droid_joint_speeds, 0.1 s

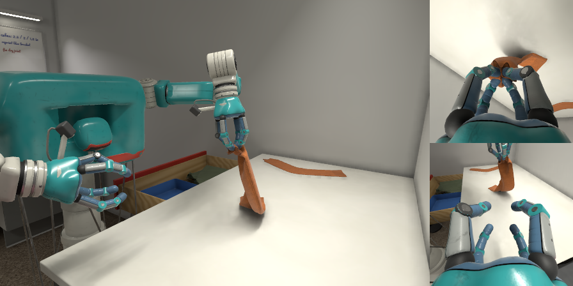R joints 65 77 -78 116 2 21 -150, 453 -145 988, 25 94 -25, 64 -35 -68, 50, tips 0 -32 123, 31 0 123, 0 31 123, -31 0 124. L joints 84 43 -55 91 80 -98 66, 536 147 1021, 23 -4 -97, -97 -8 -23, 7, tips 0 11 121, 10 0 121, 0 -10 121, -9 0 120. Torso joints 407. Base. Camera 899 -435 1177, -58 79 -21, 81 59 2

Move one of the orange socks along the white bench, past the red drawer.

[0.00, 0.00, 0.00, 0.00, 0.00, 0.00, 0.00, 0.61, 0.000, 0.000, 0.000, 0.000, 0.000, 0.000, 0.000, 0.000, 0.000, 0.000, 0.000, 0.000, -0.01, -0.15, -0.06, -0.12, -0.06, 0.05, 0.08, 1.00, 0.000, 0.000, 0.000, 0.000, 0.000, 0.000, 0.000, 0.000, 0.000, 0.000, 0.000, 0.000, 0.000, 0.000, 0.000, 0.00]
